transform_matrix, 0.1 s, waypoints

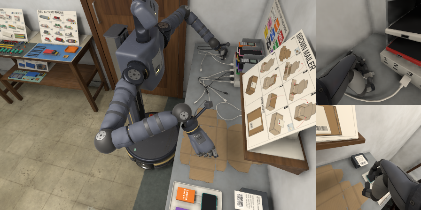R 500 -399 1048, 24 24 -94, 71 -71 0, 13, tips 17 28 106, 17 67 108, 6 43 74, -10 40 66, -22 39 60. L 472 586 792, 34 -9 -94, -26 -97 0, 13, tips 18 -27 107, 17 -67 108, 7 -44 74, -10 -40 64, -21 -38 58. Base. Camera 471 -806 1804, -27 58 -77, 93 35 -6
right matrix: 0.664 0.708 0.241 0.500 0.665 -0.706 0.243 -0.399 0.342 -0.001 -0.940 1.048; gripper: 0.013; thumb: 0.017 0.028 0.106; index: 0.017 0.067 0.108; middle: 0.006 0.043 0.074; ring: -0.010 0.040 0.066; little: -0.022 0.039 0.060
left matrix: 0.905 -0.259 0.337 0.472 -0.243 -0.966 -0.089 0.586 0.348 -0.001 -0.937 0.792; gripper: 0.013; thumb: 0.018 -0.027 0.107; index: 0.017 -0.067 0.108; middle: 0.007 -0.044 0.074; ring: -0.010 -0.040 0.064; little: -0.021 -0.038 0.058
base: 0.000 0.000 0.000

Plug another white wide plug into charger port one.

right matrix: 0.658 0.714 0.240 0.499 0.671 -0.700 0.244 -0.399 0.342 0.001 -0.940 1.048; gripper: 0.014; thumb: 0.017 0.027 0.106; index: 0.017 0.068 0.107; middle: 0.006 0.044 0.073; little: -0.021 0.039 0.060
left matrix: 0.902 -0.205 0.380 0.455 -0.190 -0.979 -0.077 0.588 0.388 -0.003 -0.922 0.806; thumb: 0.018 -0.028 0.107; ring: -0.010 -0.040 0.066; little: -0.021 -0.039 0.058
base: 0.000 0.000 -0.001
